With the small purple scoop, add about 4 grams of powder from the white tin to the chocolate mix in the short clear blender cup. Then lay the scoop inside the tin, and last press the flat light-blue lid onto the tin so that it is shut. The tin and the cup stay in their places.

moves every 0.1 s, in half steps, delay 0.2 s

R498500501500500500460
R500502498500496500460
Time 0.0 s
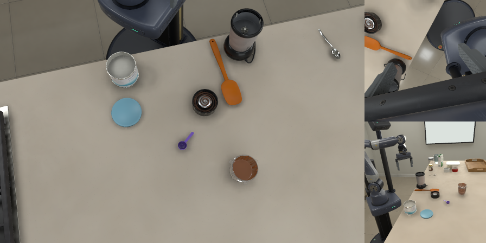C574 R481680391500600501415499552110e445624467

R501506494502490500460
R506512485506480501460
R510520476510470502460
R514530466514456503460
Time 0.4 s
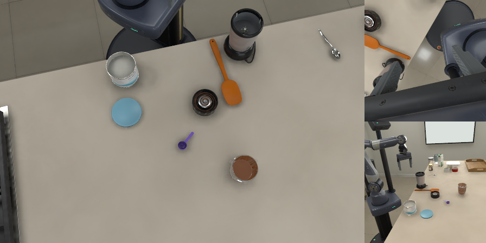C574 R482681389499600503411498545081e446624464

R516536459516444504460
R517540455516440502466
R519542455518438502500
R520542453517436504500
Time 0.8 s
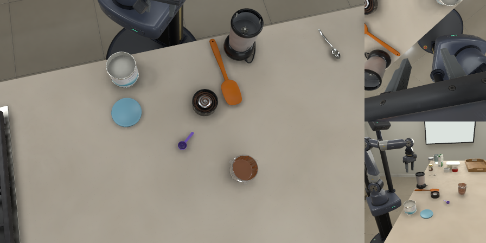C574 R486689380494599513401493508045e453624449

R518540453516436504500
R516540452516436504500
R516540452515438506500
R516540450515438508500
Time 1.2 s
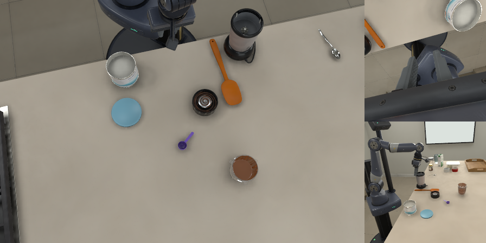C574 R490698370483596521409493459029e462627432

R517540448513436507500
R517540448510438509500
R517540448507438512500
R517540447505436514500
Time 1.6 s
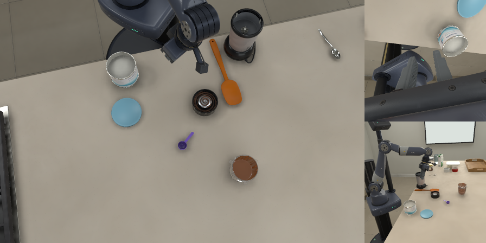C574 R494707358468593519438494421029e471634419

R515538446503436515500
R516538444502438517500
R518538443500438516500
R520538441498436518500
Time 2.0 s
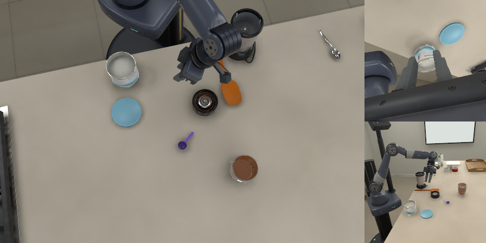C574 R498716346452588503482494402029e480641412

R520538443496436517500
R520538443496436517500
R521538439496436517500
R523538440496438517500
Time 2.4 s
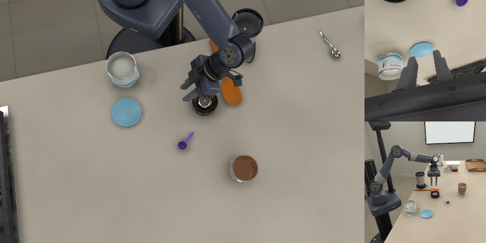C574 R502725333445580477531494405029e486645409

R524538442494436517500
R522542450495444513500
R516552459497456512500
R506562468498470508500
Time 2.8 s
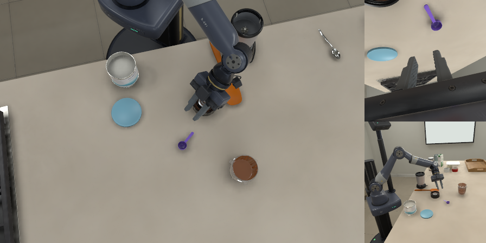C574 R507734320452573451570498429029e490649406

R497568479
R494558490498496500500
R495542495
R496522499
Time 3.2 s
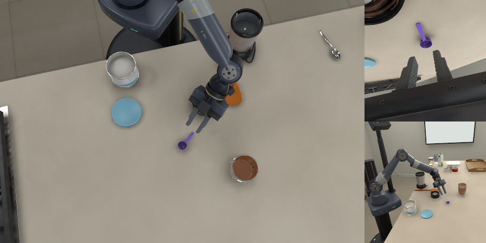C574 R508748315457571444579501439029e492655401

R496506501
hold
hold
hold
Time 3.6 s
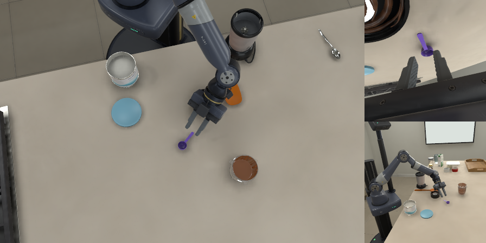C574 R508751314457571444580500439029e493656400

hold
hold
R498496501
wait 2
R498502501
R495510497
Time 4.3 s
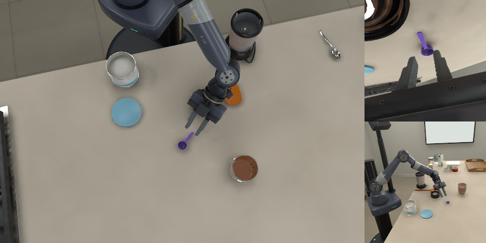C574 R507750314457571444580500439029e493656400

R492520492
R490528489
R492530490
R494528492
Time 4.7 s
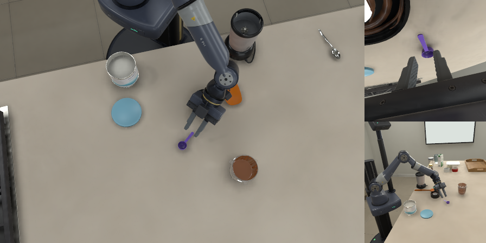C574 R507753313457571444579500439029e493657399

R495522497
R496514499
R498508500
hold
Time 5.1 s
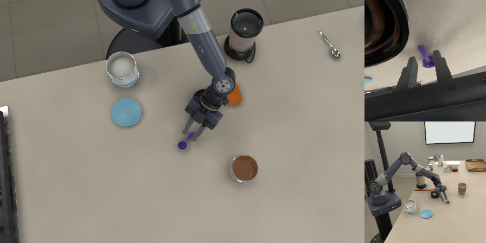C574 R505759312457571444579500439029e494661396

R500500502
hold
hold
R498498501500500500470
hold
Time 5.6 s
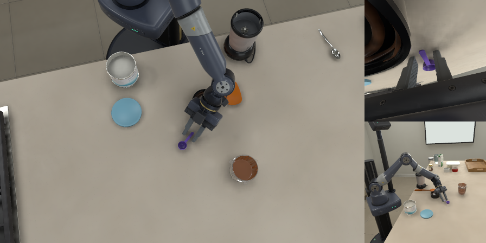C574 R505760311457571444580500439029e494662396

hold
hold
hold
hold
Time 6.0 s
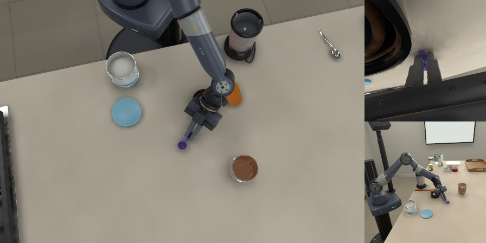C574 R505760311457571444580500439008e494662395

R497490503
R494474507
R483450519
R469430534502500499500
R455422551507498496500
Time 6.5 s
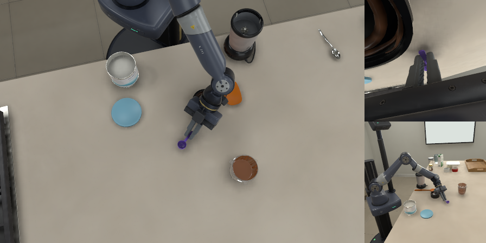C574 R504757312457571444580500439008e492657398

R443434564514498491500
R437452573522498485500
R433468581532498479500
R432474586536496478500
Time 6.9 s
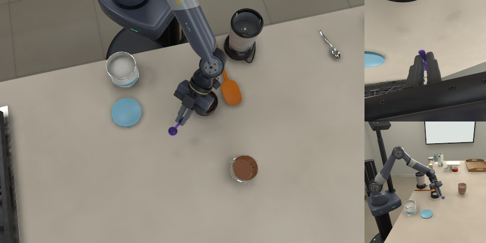C574 R496743322460575447580500441008e483645407

R429474590537496476500
R429474590537496476500
R429472590537496476500
R431472588537496476500
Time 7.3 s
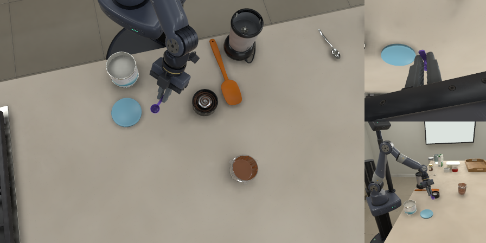C574 R479736343478592469582501443008e463630424

R429472590539496476500
R429470590539496476500
R431470590537496476500
R439480582529496480500
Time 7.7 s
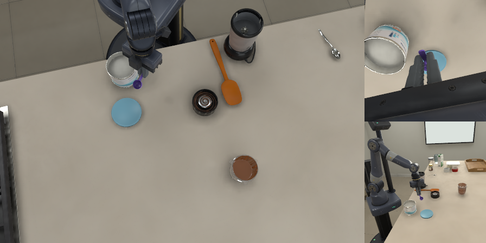C574 R466731359494599491584501446008e455626434

R450498560519498490500
R468508538511498497500
R486506517
hold
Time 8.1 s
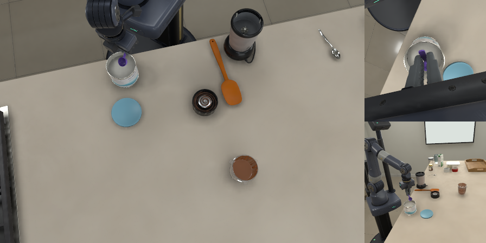C574 R453727377508599513585500448008e450624441

hold
hold
hold
R500512500503500497500
R500524500508500494500
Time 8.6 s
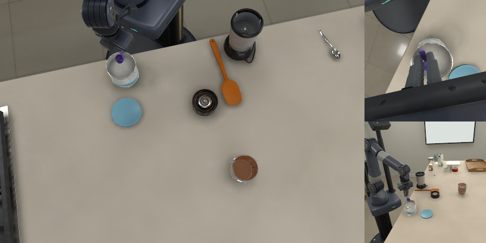C574 R452728378508599514585501448008e450624441

R500538500512500493500
R500546498512502493500
R499546496507500496500
R495540495
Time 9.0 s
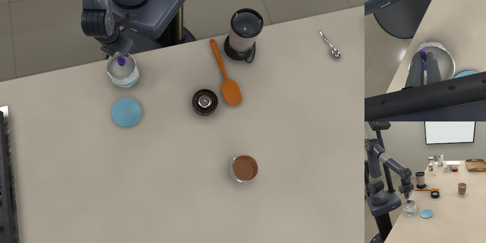C574 R453735378513597521585500448008e449626432

R494534492498500501500
R494530492493500504500
R491522487484500508500
R489512485476500513500
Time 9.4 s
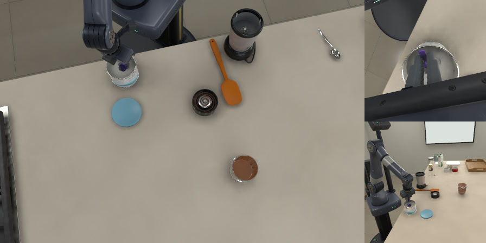C574 R452743376512597520585500448008e448628425

R491506487473500516500
R492504490471500518500
R495502495469500517500
R498498500469500519500
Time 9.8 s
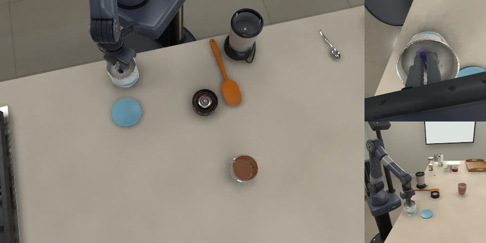C574 R450746373502600505585500448008e449627429

R499496504469500519500
R501496504471500518500
R501490504471500516500
R503482505476500515500
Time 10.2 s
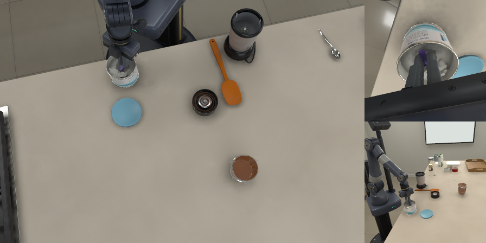C574 R450745373486597479585501448008e452625440

R503470505481500510500
R501460504486502507500
R499460504488502505500
R500468502490500506500
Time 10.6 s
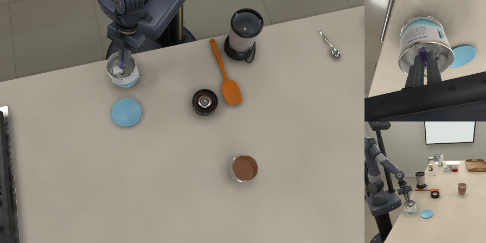C574 R450739374478591465585500448008e451623450

R500478502495500505500
R500486502
hold
R498498501498500500500
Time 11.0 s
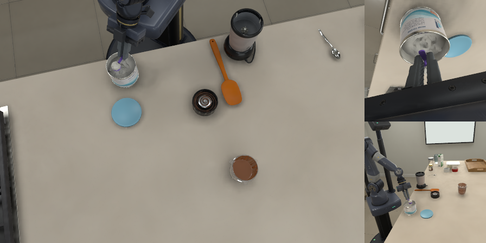C574 R450734374475589461585500448008e450623456

hold
hold
hold
hold
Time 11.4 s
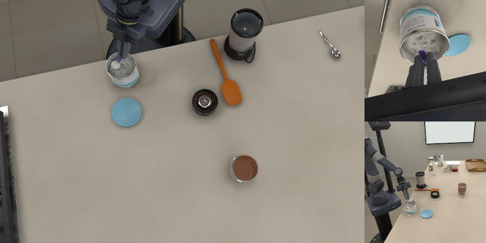C574 R450734374476588460585500448008e450623456

R500500500
hold
hold
R498500500
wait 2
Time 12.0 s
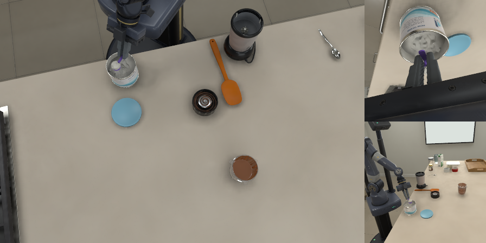C574 R450734374476588460585500448008e450623456

R505494497
R513486491
R526474479
R538466470
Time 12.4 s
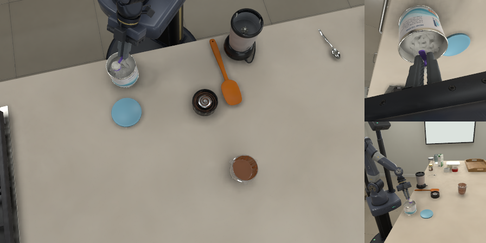C574 R452733373475588460585500448008e450623456

R549470458500496500500
R557478452500492500500
R564490448500490500500
R569496443498490500500
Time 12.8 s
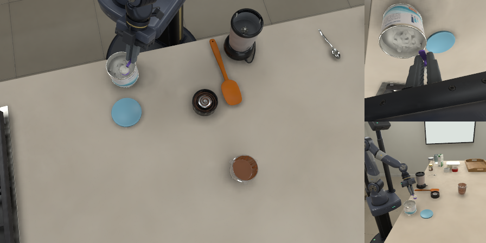C574 R462727364476588460587501450008e452623451

R570500441498488500500
R570498441498488500500
R572498441498488500500
R572498441498488500500
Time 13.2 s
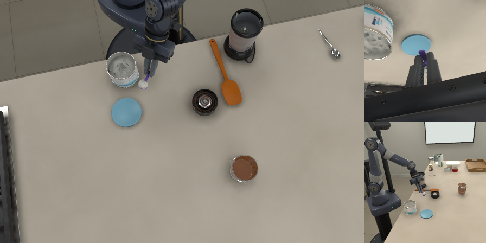C574 R477726351479588457590501457008e459625438

R569498443498486500500
R569498443498486500500
R572498441496488499500
R569498443496488499500
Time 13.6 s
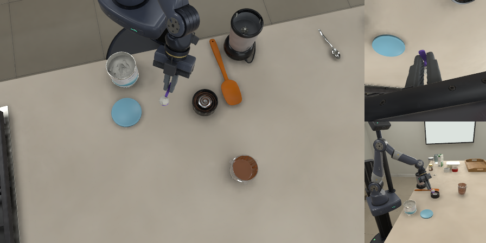C574 R493726338483588455594501466008e467630427

R569498443498488500500
R569498443498488500500
R569498443498488500500
R571498443498488500500
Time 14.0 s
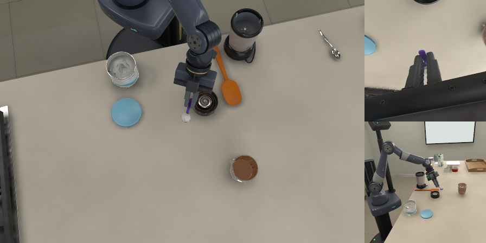C574 R509726325487587452597501474008e476636416

R569498443498488500500
R570498441498488500500
R569498443498488500500
R571498443498488500500
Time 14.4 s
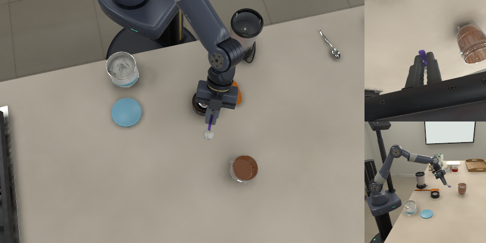C574 R525726312491587451599501483008e485646406

R569498445498488500500
R569498445498488500500
R559498451496488499500
R549498458496490499500
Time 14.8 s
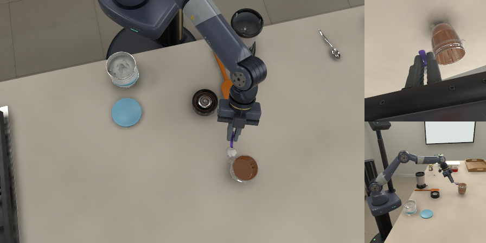C574 R540726299495587450600501492008e494661396

R533496473499494498500
R520498484
R508496494498498500500
R502498500
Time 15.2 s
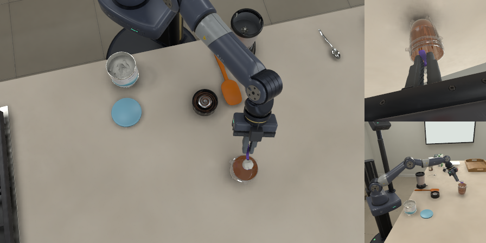C574 R548726292498586449600500497008e499674390

hold
hold
hold
hold
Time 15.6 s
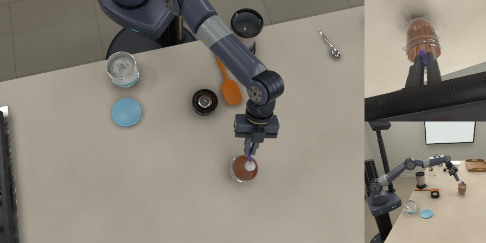C574 R549726292498586449600500498008e499674390

R497498503
R497496503
hold
hold
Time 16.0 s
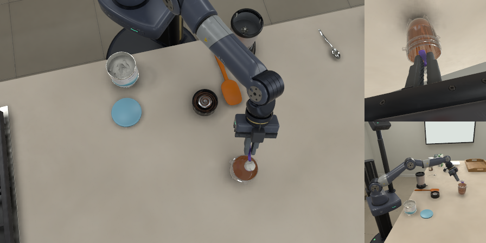C574 R549726292498586449600500497008e499674390

hold
R500498502503502495500
R500496502507504487500
R498494501511506478500
R498492500516508467500
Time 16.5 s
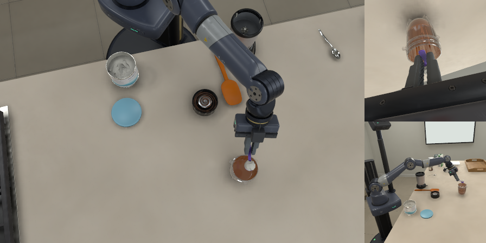C574 R549726292499586449600499497008e499674390

R500492500522510460500
R500490500525510455500
R500490500526510453500
R498488500526512451500
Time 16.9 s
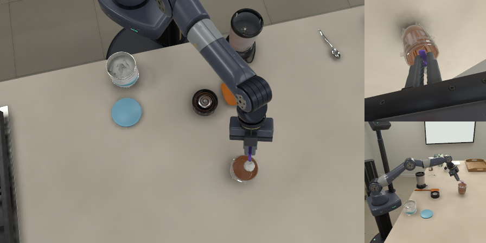C574 R549725291520590462596474488008e492674386

R499490498526512453500
R499490498526512453500
R498492500526512453500
R496492499526512453500
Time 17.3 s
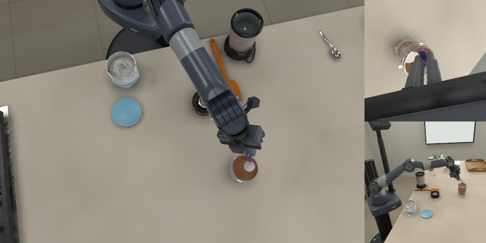C574 R549723291548584475579446471008e484674382

R496492499526512453500
R496492499526512453500
R494492499524512452500
R492492498524512452500
